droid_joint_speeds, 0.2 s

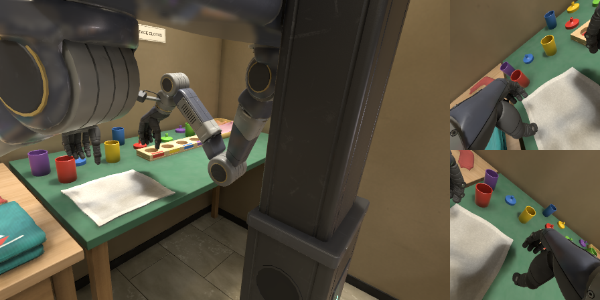R joints 8 30 -13 105 5 -100 9, 513 -174 134, -6 4 -100, 100 0 -6, 58, tips 15 10 124, 21 83 126, 4 83 126, -12 84 121, -27 86 109. L joints 21 63 -75 97 33 -90 64, 514 27 133, -5 -5 -100, -100 0 5, 58, tips 15 -10 125, 21 -83 125, 4 -83 125, -13 -84 121, -27 -86 109. Torso joints 574. Base. Camera -203 318 417, 58 -74 -33, -77 -63 7

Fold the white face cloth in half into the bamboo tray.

[0.00, 0.00, 0.00, 0.00, 0.00, 0.00, 0.00, 0.40, 0.000, 0.000, 0.000, 0.000, 0.000, 0.000, 0.000, 0.000, 0.000, 0.000, 0.000, 0.000, 0.000, 0.000, 0.000, 0.00, 0.00, 0.00, 0.00, 0.00, 0.00, 0.00, 0.40, 0.000, 0.000, 0.000, 0.000, 0.000, 0.000, 0.000, 0.000, 0.000, 0.000, 0.000, 0.000, 0.000, 0.000, 0.000, 0.000, -0.019, 0.077, 0.00]
